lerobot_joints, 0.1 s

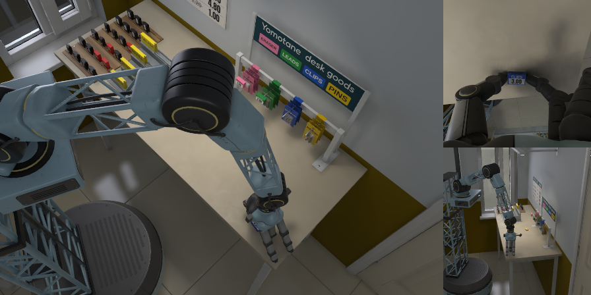R joints 31 59 5 102 -11 19 60, 625 -296 863, 0 1 -100, 19 -98 -1, 38, tips 0 -33 176, 30 125 157, 0 29 177, -30 122 160. Torso joints 705. Base. Camera 303 -620 2087, 23 45 -86, 92 -39 4
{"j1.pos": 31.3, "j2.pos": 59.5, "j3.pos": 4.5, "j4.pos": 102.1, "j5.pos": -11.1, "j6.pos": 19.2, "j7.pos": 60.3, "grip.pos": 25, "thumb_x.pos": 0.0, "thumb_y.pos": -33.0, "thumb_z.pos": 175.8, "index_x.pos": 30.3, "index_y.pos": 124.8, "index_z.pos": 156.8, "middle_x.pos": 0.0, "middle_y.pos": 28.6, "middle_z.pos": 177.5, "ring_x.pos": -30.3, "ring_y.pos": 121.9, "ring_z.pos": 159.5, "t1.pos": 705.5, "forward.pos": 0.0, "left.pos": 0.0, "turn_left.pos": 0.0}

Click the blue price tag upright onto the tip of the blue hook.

{"j1.pos": 30.9, "j2.pos": 59.7, "j3.pos": 4.1, "j4.pos": 102.0, "j5.pos": -11.2, "j6.pos": 18.8, "j7.pos": 60.7, "grip.pos": 14, "thumb_x.pos": 0.0, "thumb_y.pos": -28.6, "thumb_z.pos": 175.7, "index_x.pos": 30.3, "index_y.pos": 125.1, "index_z.pos": 157.1, "middle_x.pos": 0.0, "middle_y.pos": 24.6, "middle_z.pos": 178.5, "ring_x.pos": -30.3, "ring_y.pos": 124.8, "ring_z.pos": 156.9, "t1.pos": 705.1, "forward.pos": -0.1, "left.pos": 0.0, "turn_left.pos": 0.0}
